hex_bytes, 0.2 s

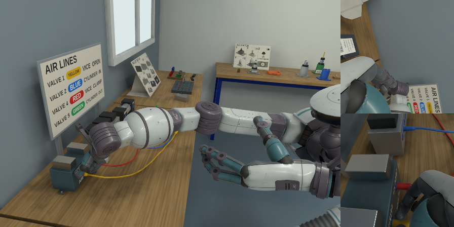R -313 608 727, -61 77 -19, 26 42 87, 0, tips 21 45 132, 28 71 136, 9 56 78. L 155 264 463, -41 -16 90, 85 -43 31, 119, tips 21 14 152, 30 -130 154, 6 -130 154. Base. Camera 657, 2 41 91, 100 -5 0

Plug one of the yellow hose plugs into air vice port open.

800800800800800800FEB800800800800800800800800800800800800800800800000800800800800800800800800800800800800
